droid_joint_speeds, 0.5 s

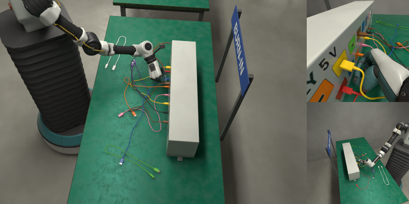R joints 28 8 41 -48 -66 151, 531 -458 40, 53 -32 -79, -51 -86 0, 0, tips 17 36 107, 18 56 109, 6 45 63, -10 43 56, -22 42 51. Torso joints 439. Base. Camera -70 -1353 1344, 29 50 -82, 89 -46 3

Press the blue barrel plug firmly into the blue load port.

[0.04, 0.00, -0.07, -0.02, 0.02, 0.02, 1.00, 0.000, 0.000, 0.000, 0.000, 0.000, 0.000, 0.000, 0.000, 0.000, 0.000, 0.000, 0.000, 0.000, 0.000, 0.000, 0.000, 0.000, 0.000, 0.000]
